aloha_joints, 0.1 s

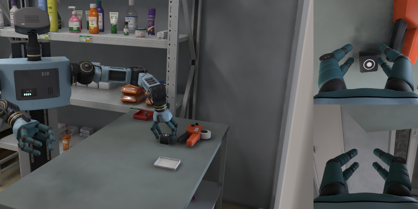R joints 63 33 -61 94 33 -41 -53, 680 -45 994, 83 45 -34, -48 88 0, 33, tips 18 -25 131, 19 25 131, -19 25 131, -19 -25 131. L joints 47 82 -48 95 -109 94 53, 423 528 852, -4 24 -97, 74 66 13, 58, tips 19 38 131, 19 -37 131, -19 -38 131, -19 37 131. Torso joints 611. Base. Camera 1724 -146 1436, -86 41 -29, 42 91 2
[0.813, 1.432, -0.837, 1.663, -1.903, 1.647, 0.931, 0.52, 0.019, 0.038, 0.131, 0.019, -0.037, 0.131, -0.019, -0.038, 0.131, -0.019, 0.037, 0.131, 1.108, 0.579, -1.061, 1.646, 0.573, -0.724, -0.927, 0.30, 0.018, -0.025, 0.131, 0.019, 0.025, 0.131, -0.019, 0.025, 0.131, -0.019, -0.025, 0.131, 0.611, 0.000, 0.000, 0.000]

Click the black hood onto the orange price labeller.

[0.803, 1.433, -0.842, 1.664, -1.905, 1.629, 0.936, 0.53, 0.019, 0.038, 0.131, 0.019, -0.037, 0.131, -0.019, -0.038, 0.131, -0.019, 0.037, 0.131, 1.108, 0.579, -1.061, 1.645, 0.573, -0.723, -0.927, 0.30, 0.018, -0.025, 0.131, 0.019, 0.025, 0.131, -0.019, 0.025, 0.131, -0.019, -0.025, 0.131, 0.611, 0.000, 0.000, 0.000]
